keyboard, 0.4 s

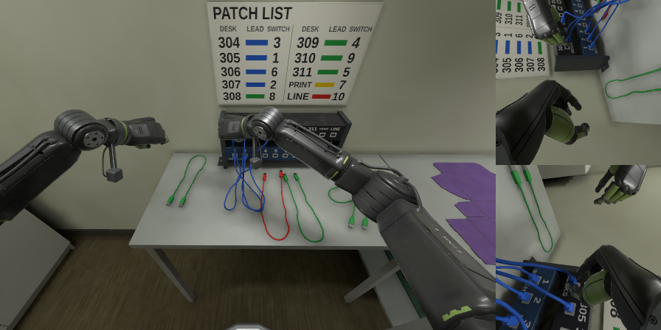R -53 364 551, 1 68 74, -99 -7 8, 3, tips 15 33 124, 16 57 125, 6 45 63, -10 43 56, -22 42 51. L -297 344 486, -32 71 63, -89 1 -46, 15, tips 15 -26 124, 15 -68 125, 7 -43 74, -10 -40 66, -22 -39 59. Base. Head 0 42. Camera 1350, 0 67 75, 100 0 0

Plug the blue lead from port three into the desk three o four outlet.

R> w5 x3 L> x1
